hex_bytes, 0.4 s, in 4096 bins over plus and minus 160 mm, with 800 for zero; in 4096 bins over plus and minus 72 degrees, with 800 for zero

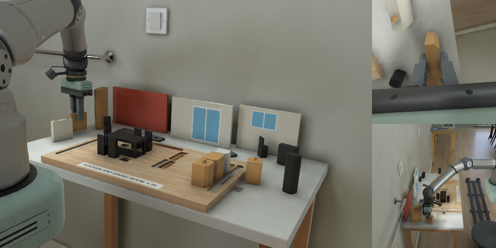R -353 298 1189, 0 100 0, -79 0 62, 18. Base. Camera 360, 1 25 97, 100 -5 0

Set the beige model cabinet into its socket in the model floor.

82B5D33E080180CAD1ED1800800800
